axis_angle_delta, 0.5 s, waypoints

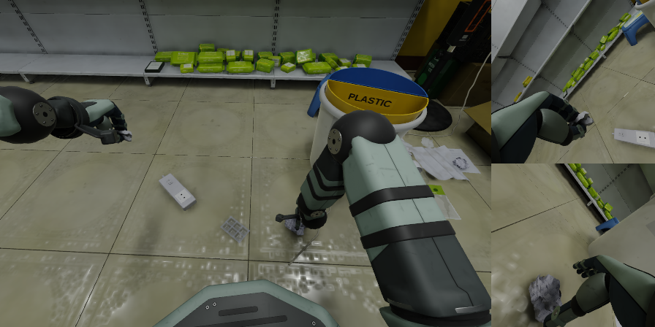R 480 -234 97, 0 -1 -100, 95 -32 0, 81, tips 13 -10 103, 18 89 104, 3 89 105, -11 90 103. L 518 229 480, 25 -2 -97, -96 7 -25, 8, tips 13 -29 104, 17 -50 105, 3 -48 106, -11 -45 103. Base. Head -6 48. Camera 131 -8 783, 66 -7 -74, -10 -99 0

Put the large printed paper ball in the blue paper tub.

right position: 0.1 0.0 -0.8; rotation: -0.03 -0.99 0.12 0.1; thumb: 0.0 0.0 0.0; index: 0.0 0.0 0.0; middle: 0.0 0.0 0.0; ring: 0.0 0.0 0.0
left position: 0.0 0.0 0.0; rotation: 0.31 0.85 0.42 0.8; gripper: 0.6; thumb: 0.0 -0.1 0.0; index: 0.0 0.1 0.0; middle: 0.0 0.1 -0.1; ring: 0.0 0.0 0.0
base: 0.0 0.0 0.0
head: -0.1 0.0
